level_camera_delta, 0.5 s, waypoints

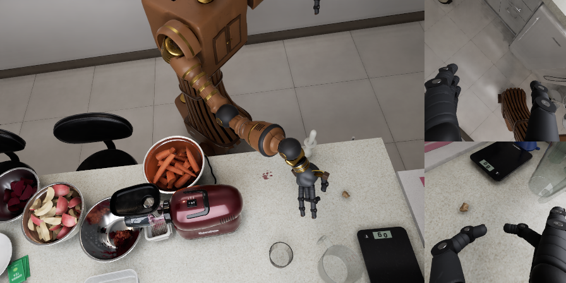R 264 1114 368, 50 72 -48, -59 -12 -80, 27, tips 0 -23 130, 23 97 134, 0 21 131, -23 98 132. L 392 946 1196, 28 90 -33, -69 -5 -72, 126, tips 0 76 145, 23 -74 147, 0 -74 147, -23 -74 147. Camera 1200, -11 87 48, 99 12 0

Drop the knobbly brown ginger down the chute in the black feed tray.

R602549526479476475515t500494499i500505495m500508499r500504496 L500500500
